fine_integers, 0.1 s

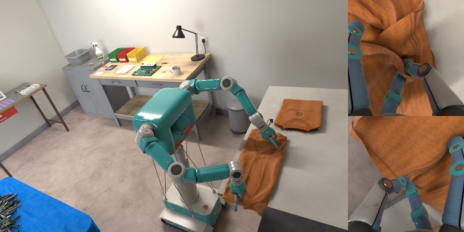R 586 -271 829, 0 0 -100, 100 10 0, 0, tips 0 -3 123, 76 0 122, 0 6 128, -85 0 118. L 662 200 842, 46 11 -88, 75 49 45, 0, tips 0 2 123, 75 0 122, 0 -6 128, -75 0 122. Base. Camera 968 -1074 2000, -54 65 -54, 84 50 -23
58646,-27074,82923,21071,23264,34,0,0,-328,12340,7573,0,12172,0,576,12767,-8495,0,11758,66208,20027,84178,13547,23806,4679,0,0,165,12324,7539,0,12183,0,-616,12782,-7492,0,12160,0,0,0

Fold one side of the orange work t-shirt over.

58650,-27075,82920,21066,23265,38,0,0,1572,10740,8073,0,11972,0,-3124,9667,-8795,0,11558,66797,19726,84011,13550,23805,4683,0,0,-1635,10724,8039,0,11883,0,3284,9682,-8092,0,11960,-3,0,0
